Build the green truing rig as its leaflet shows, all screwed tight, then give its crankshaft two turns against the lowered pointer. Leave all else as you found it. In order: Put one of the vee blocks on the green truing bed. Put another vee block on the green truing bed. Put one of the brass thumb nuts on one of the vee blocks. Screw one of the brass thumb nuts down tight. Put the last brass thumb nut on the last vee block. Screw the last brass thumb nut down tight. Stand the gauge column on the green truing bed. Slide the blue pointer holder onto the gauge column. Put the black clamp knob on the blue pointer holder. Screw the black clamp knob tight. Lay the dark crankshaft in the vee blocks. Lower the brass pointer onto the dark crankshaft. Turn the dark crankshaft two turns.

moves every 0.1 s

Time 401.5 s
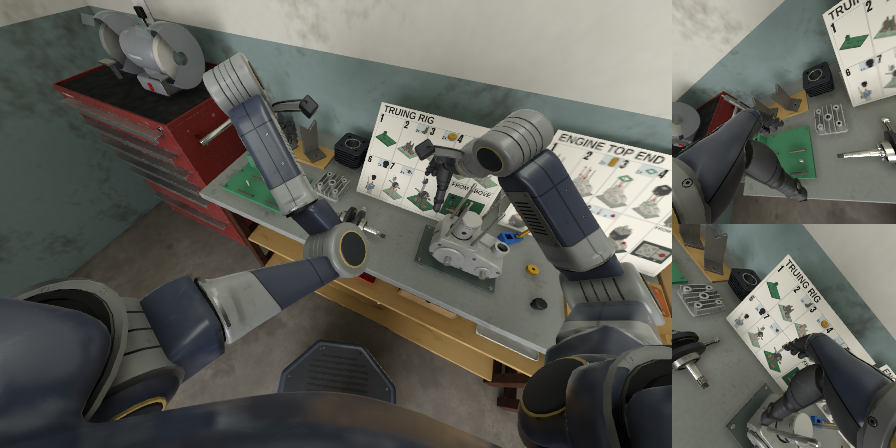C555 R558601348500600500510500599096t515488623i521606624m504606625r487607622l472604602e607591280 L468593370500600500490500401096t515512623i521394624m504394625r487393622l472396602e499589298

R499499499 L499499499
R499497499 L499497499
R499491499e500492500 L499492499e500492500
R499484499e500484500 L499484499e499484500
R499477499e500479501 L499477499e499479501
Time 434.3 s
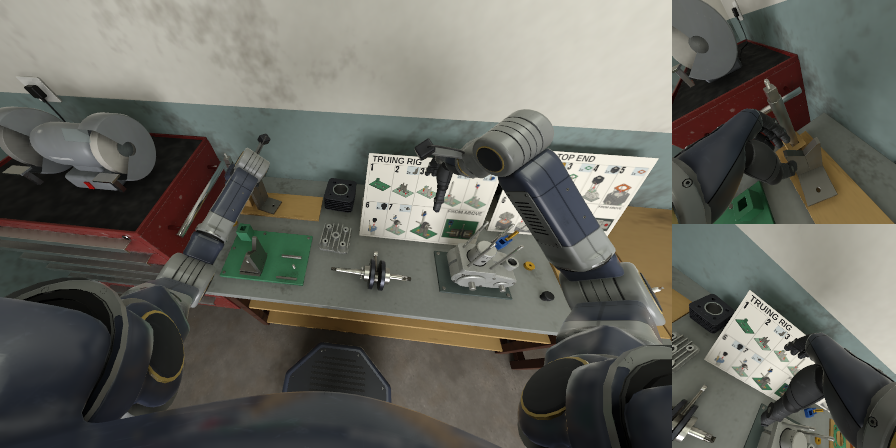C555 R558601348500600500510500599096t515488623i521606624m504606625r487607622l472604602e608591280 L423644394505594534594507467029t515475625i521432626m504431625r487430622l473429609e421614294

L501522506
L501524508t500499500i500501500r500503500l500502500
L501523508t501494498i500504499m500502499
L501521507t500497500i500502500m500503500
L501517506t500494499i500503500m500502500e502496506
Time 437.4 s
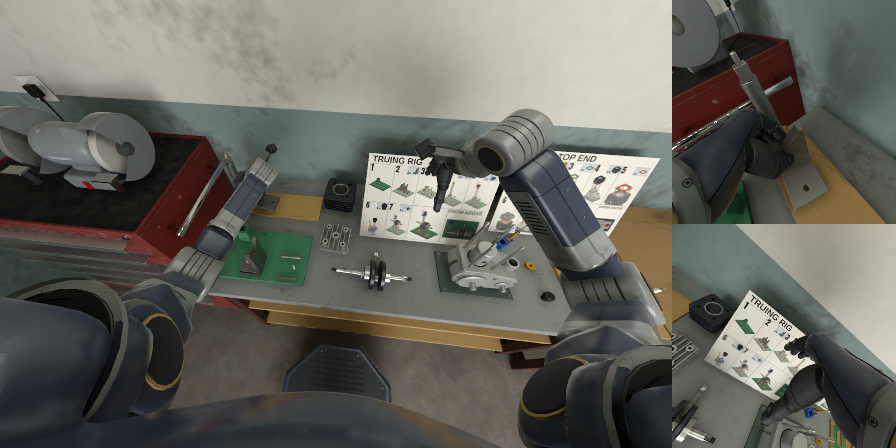C556 R558601347500600500510500599096t515488623i521606624m504606625r487607622l472604602e608591279 L425653398505594534594507468007t516464624i520442625m503443625r487444621l472446610e424613296

L509465474501499500500
L514469463500498500500
L517473457500498500500e499511481
L519478454500498500500e501512480
L519479452500497500500r500501500e504513480
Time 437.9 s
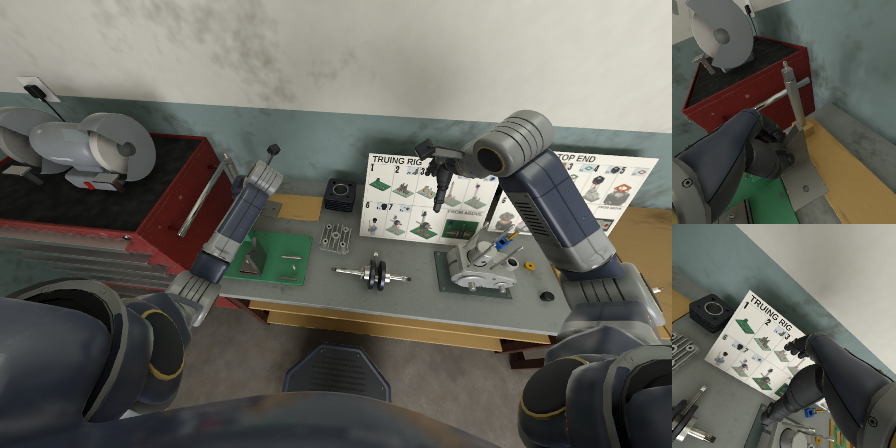C555 R558601348500600500510500599096t515488623i521606624m504606625r487607622l472604602e608591280 L433641377503594535595507471007t516464624i520442625m503443625r487444621l472446610e423620286

L520483451e506514479
L519487451499498500500e508513478
L519494451499497500500e511514475
L520500451500497500500e514515470
L520504451500498500500e518515464
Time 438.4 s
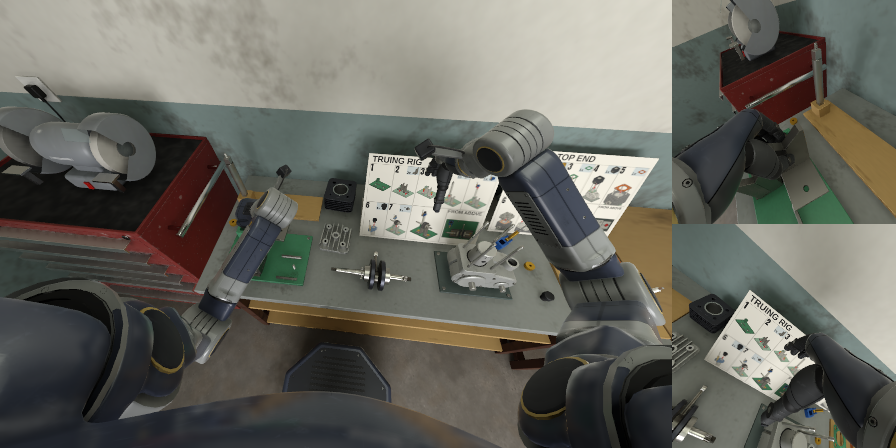C555 R558601348500600500510500599096t515488623i521606624m504606625r487607622l472604602e608591280 L444638351502594535597507475007t516464624i520442625m503443625r487443621l472446610e429628271

L519507451500498500500e522514459
L518509455499498500500
L516511461499498499500
L511512472500498499500
L507512482
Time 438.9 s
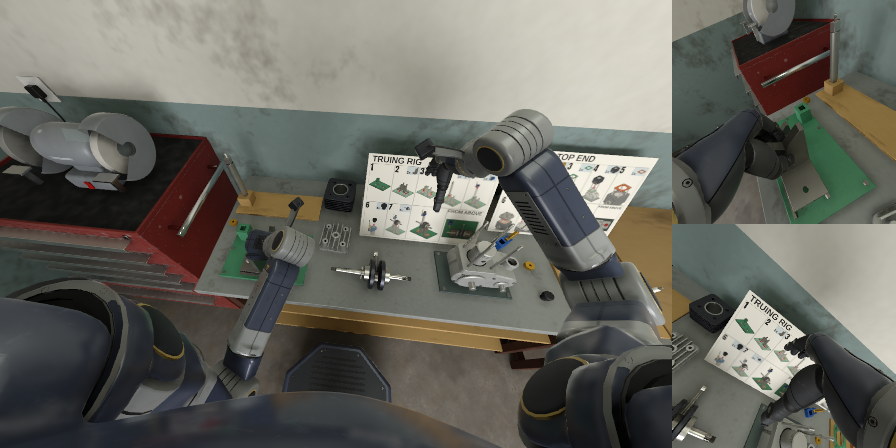C555 R558601348500600500510500599096t515488623i521606624m504606625r487607622l472604602e608591280 L452645332501594534598507479007t516464624i520442625m503443625r487443621l472446610e448633245

L503509490
L500506495
L499502498
hold
Lt503465481m502512494
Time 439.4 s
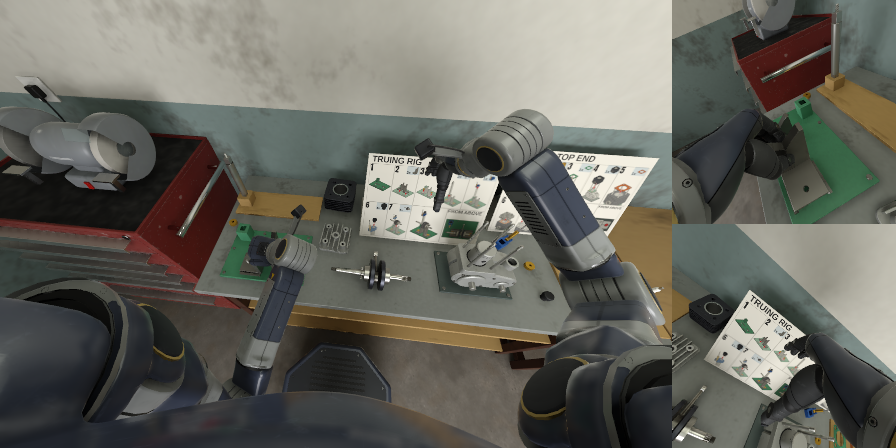C555 R558601348500600500510500599096t515488623i521606624m504606625r487607622l472604602e608591280 L452649331501594534598507479007t516464624i520442625m503443625r487443621l472446610e455632238

hold
hold
L499499497500500498500
L498501497500499497500
L497502497501499497500
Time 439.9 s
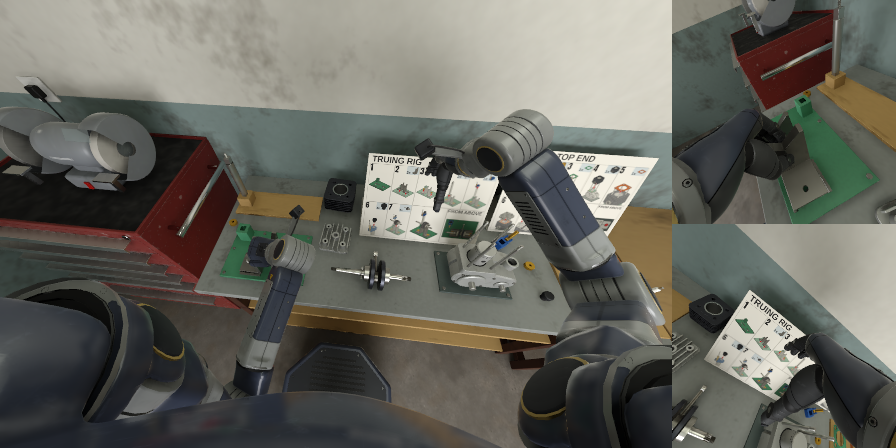C555 R558601348500600500510500599096t515488623i521606624m504606625r487607622l472604602e608591280 L452650331503594534598504480007t515464624i520442625m504443625r487443621l472446610e456632237

L497502498501500497500
L498502498500500496500
L498502497500499496500
L498501497
L499501498501500498500
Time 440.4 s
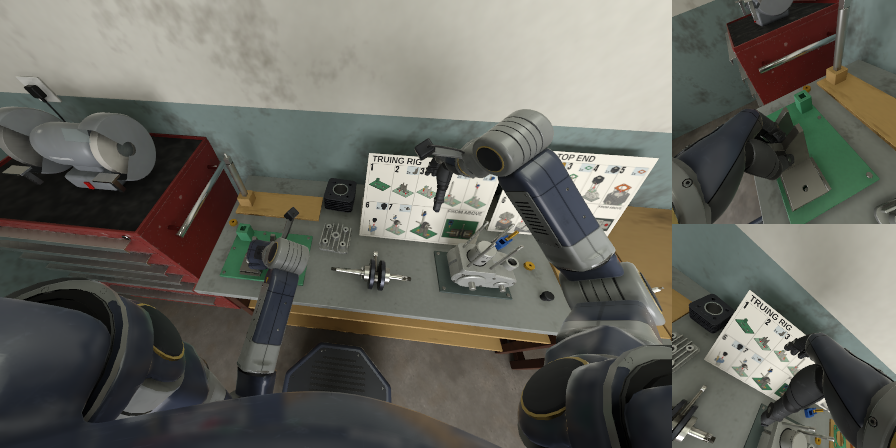C555 R558601348500600500510500599096t515488623i521606624m504606625r487607622l472604602e608591280 L451653331507593535598500480007t515464624i520442625m504443625r487443621l472446610e459631234

L499502498
L500502497500500499500
L500501498
L499501498
L499501498
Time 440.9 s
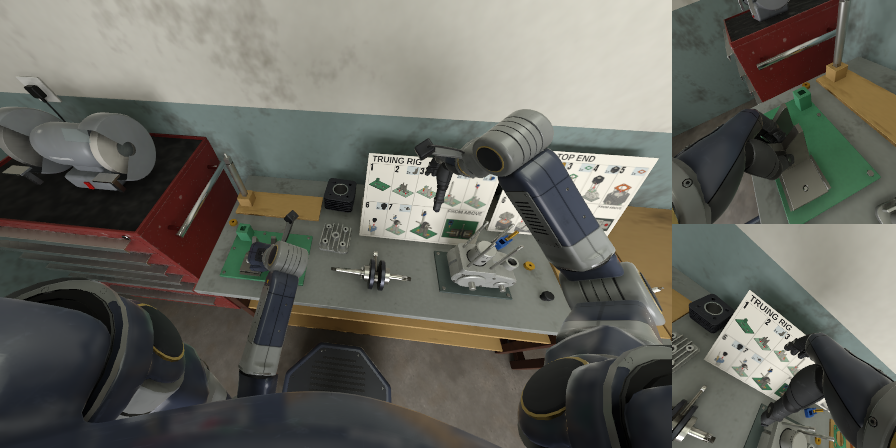C555 R558601348500600500510500599096t515488623i521606624m504606625r487607622l472604602e608591280 L451656331508593535598498480007t515464624i520442625m504443625r487443621l472446610e461630232

L500502498
L499502498
L499501498
L500501498
L500501498
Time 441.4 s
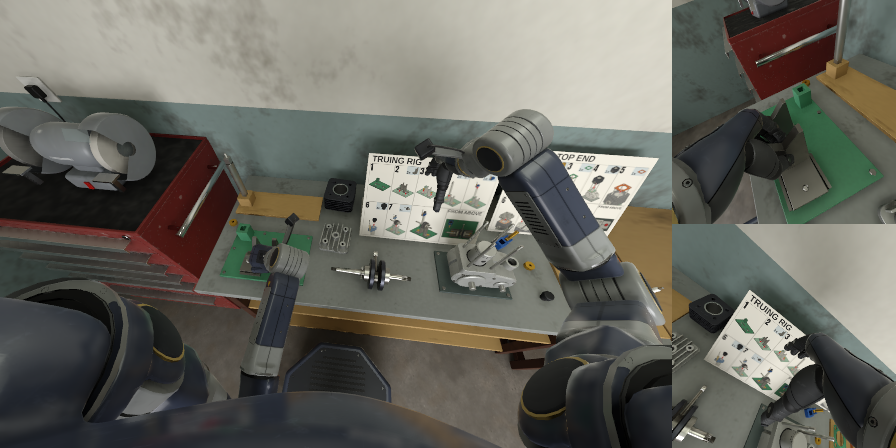C555 R558601348500600500510500599096t515488623i521606624m504606625r487607622l472604602e608591280 L451659331508593535598498480007t515465624i520442625m504443625r487443621l472446610e462630231

L500501498
L499501498e503499499
L499500498e503499500
hold
hold
hold
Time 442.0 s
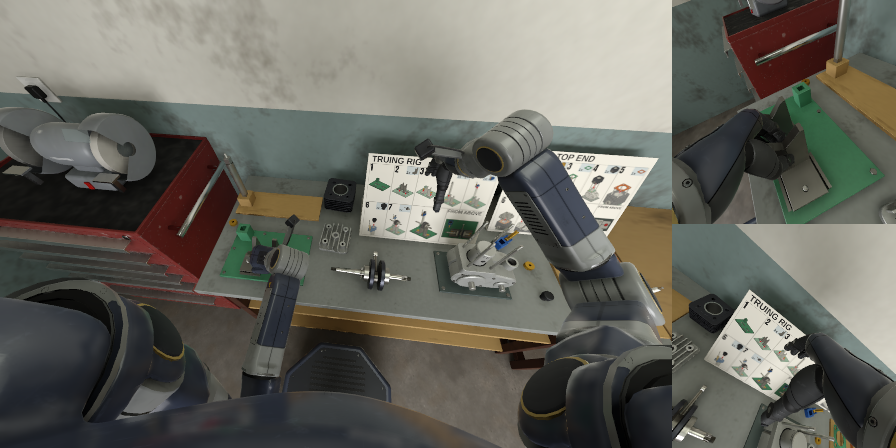C555 R558601348500600500510500599096t515488623i521606624m504606625r487607622l472604602e608591280 L451660331508593535598499480007t515464624i520442625m504443625r487443621l472446610e463629231

L499496498
hold
Lt505465481i500520491m501513493r500501500
hold
hold
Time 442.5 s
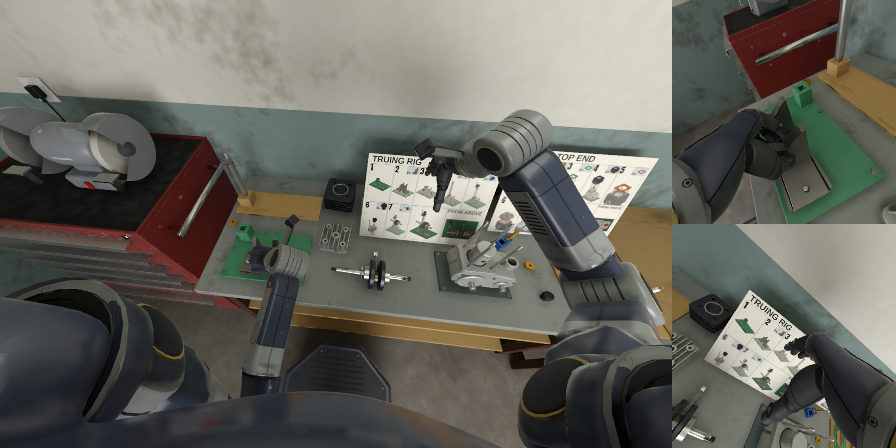C555 R558601348500600500510500599096t515488623i521606624m504606625r487607622l472604602e608591280 L451660330508593535598498481007t517466624i530444625m506444624r487444621l472446610e463629231

Lt503463480i491516493m499511494r501504498
hold
hold
Li496519491
hold
L500500498t503477491i498512496m501507497r500502500
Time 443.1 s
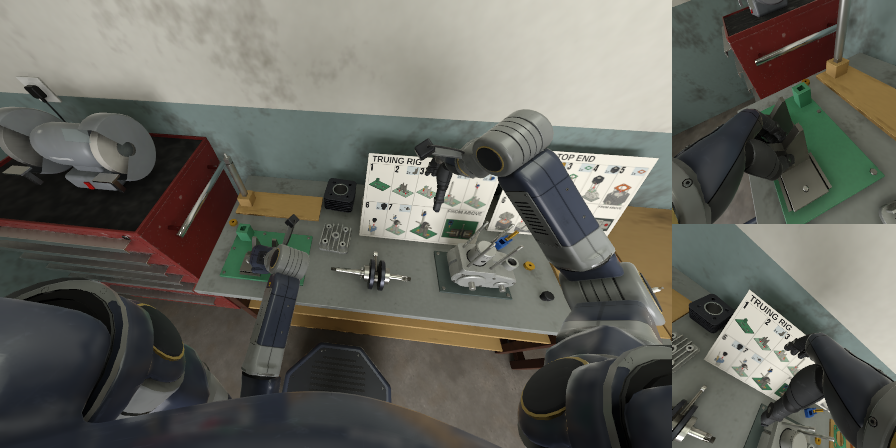C555 R558601348500600500510500599096t515488623i521606624m504606625r487607622l472604602e608591280 L451660331508593535598498480007t515465624i522442625m504444624r488445621l472446610e463629230

L500501498t500496499i500502500m500501500r500501500
L500501498t500501500i501499500m500499500r500499500l500499500
L500502499t500502500i501497500m500497500r500497500l500497500
Lt500503499i501496499m500496499r500496500l500495500
Lt500506500i500494500m500494500r500493500l499492500
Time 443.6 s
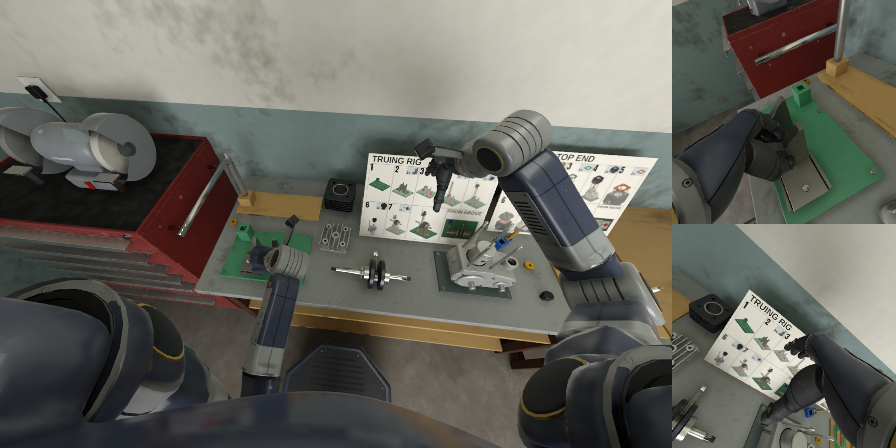C555 R558601348500600500510500599096t515488623i521606624m504606625r487607622l472604602e608591281 L451661331509593535598498480013t515468624i522439625m504440624r488442621l472443610e463629231

Lt500506500i500494500m500494500r500492500l500491500
Li499496501m500495501l500493500
Lt500501500i499499500l501493500
hold
Lm500498501r500499501
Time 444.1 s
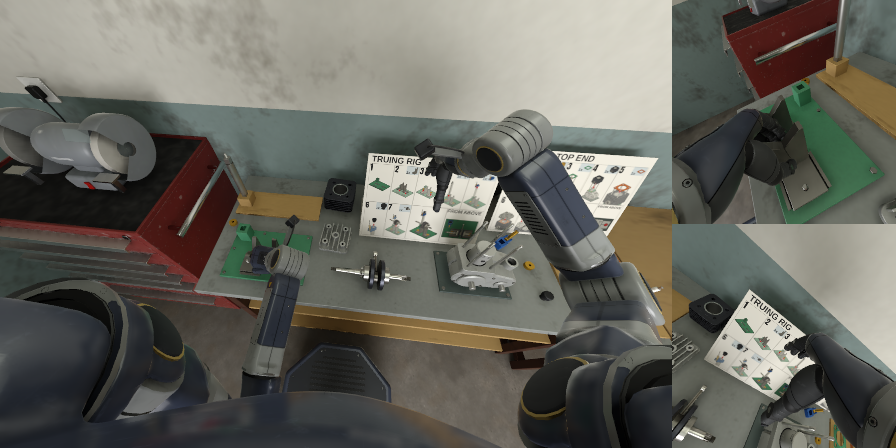C555 R558601348500600500510500599096t515488623i521606624m504606625r487607622l472604602e607591281 L451661331509593535598498480024t515473624i521434625m504435625r488434621l472432610e463629231

hold
Lm500498500
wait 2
L499496499t500502500i500497500m500495500r500498500l500498500
L498491499m499494500
L498484499
L498478499m500495501
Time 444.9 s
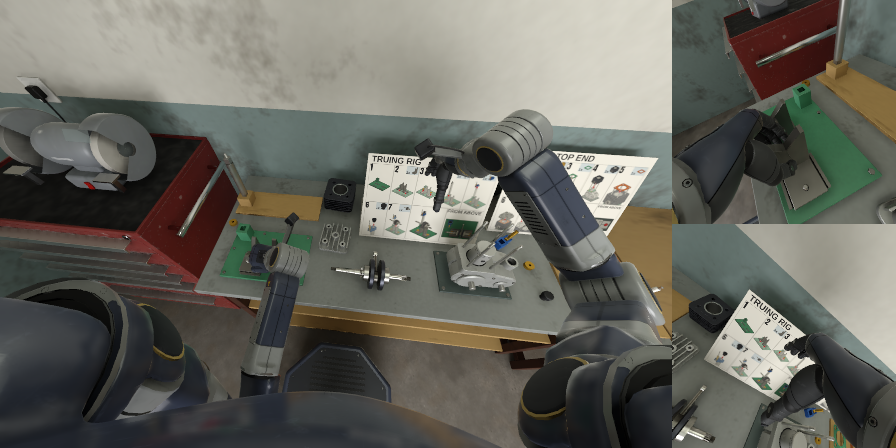C555 R558601348500600500510500599096t515488623i521606624m504606625r487607622l472604602e607591281 L451657331509593535598498480029t515475624i521431625m504431625r487431622l473429610e461630232

L498472499m500496501
L498468500500500500500
L499471500m500502500
L500477499
L500484498m500503500
